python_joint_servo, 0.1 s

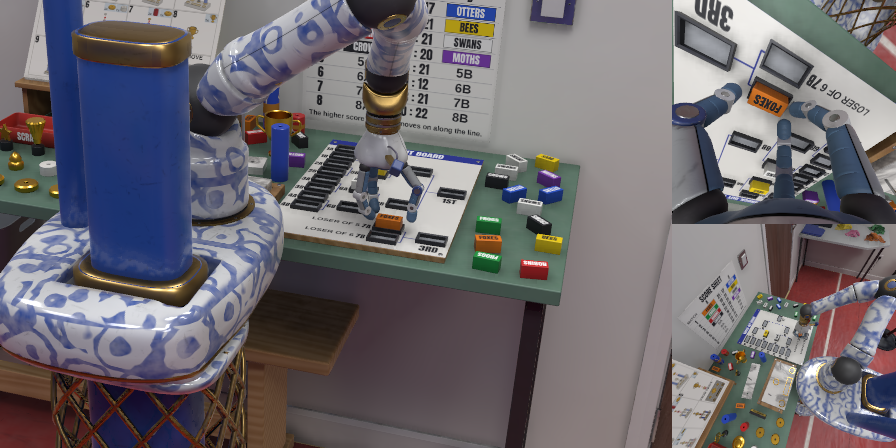R joints -74 -52 -107 135 -70 52 -73, 287 -231 47, 1 0 -100, 2 100 0, 44, tips 0 -60 147, 13 8 147, -13 8 147. Torso joints 583. Base. Camera -1269 -551 764, 88 22 -43, 26 -96 4
arm.servo_j([-1.294, -0.908, -1.875, 2.349, -1.225, 0.916, -1.270])
arm.gripper.move(0.044)
arm.move_thumb(0.000, -0.060, 0.147)
arm.move_index(0.013, 0.008, 0.147)
arm.move_middle(-0.013, 0.008, 0.147)
torso.move(0.583)
base.move(0.000, 0.000, 0.000)

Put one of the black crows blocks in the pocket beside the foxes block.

arm.servo_j([-1.265, -0.887, -1.816, 2.282, -1.130, 0.971, -1.315])
arm.move_index(0.013, 0.008, 0.146)
arm.move_middle(-0.013, 0.007, 0.147)
